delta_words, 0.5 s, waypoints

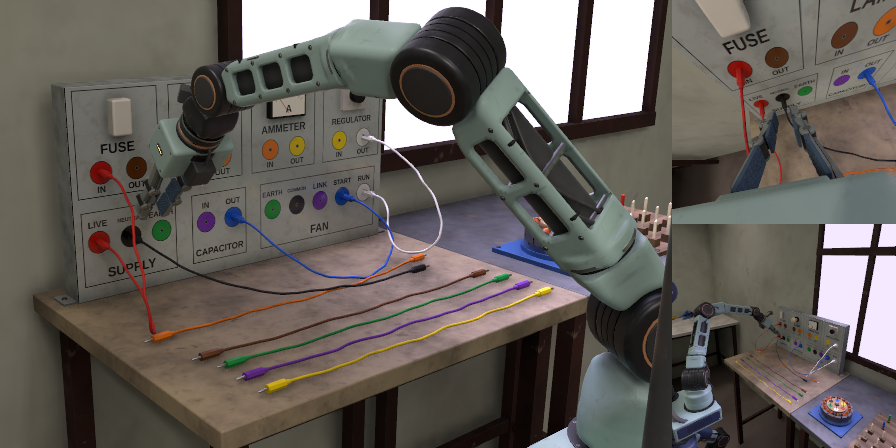R -266 338 1263, -46 70 55, 78 1 63, 24. Base. Camera 504, 1 28 96, 100 -2 0

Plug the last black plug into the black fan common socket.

R right 172 down 16 away 46 tipnear 1 cw 34 tipright 1 close 24 B500500500
